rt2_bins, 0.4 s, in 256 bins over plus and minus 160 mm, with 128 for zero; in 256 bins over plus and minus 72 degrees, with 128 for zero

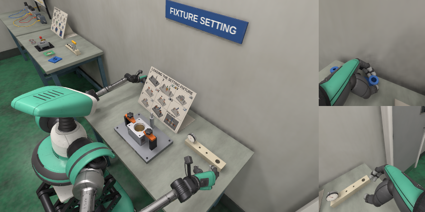R 437 -525 194, 59 49 -64, 64 -77 1, 44, tips 15 17 124, 24 76 125, 7 77 125, -10 40 66, -21 39 59. L 818 280 26, 42 -57 -70, -81 -59 -1, 24, tips 15 -25 124, 24 -64 125, 6 -65 125, -10 -40 61, -21 -39 55. Base. Camera 8 -691 963, 50 53 -68, 73 -68 0

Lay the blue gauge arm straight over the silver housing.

0 128 128 128 128 128 128 137 128 128 128 128 128 128 128 128 128 128 128 128 128 128 128 128 128 138 128 128 128 230 128 128 128 128 128 128 128 128 128 128 128 125 127 127 126 128 128 128
